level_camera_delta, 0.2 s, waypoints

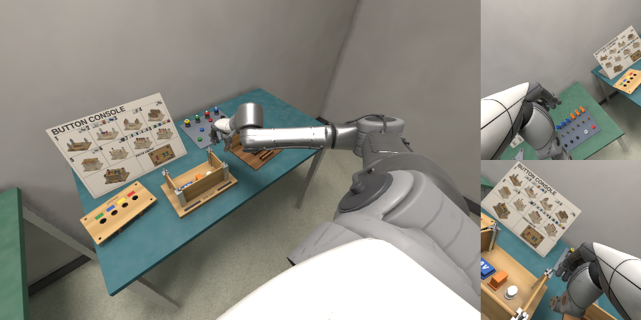R -77 547 588, -10 99 8, -70 -13 70, 36, tips 14 24 134, 25 77 135, 7 77 135, -11 43 71. L -610 133 -159, 0 100 0, 62 0 -79, 104, tips 9 10 133, 25 -112 135, 7 -113 135, -11 -113 131. Base. Head -38 47. Camera 1513, 0 73 68, 100 0 0

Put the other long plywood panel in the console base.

R530498560499501498499t500501500i500500500m500500500r500500500 L500500500500500500500 B500500500 E501500
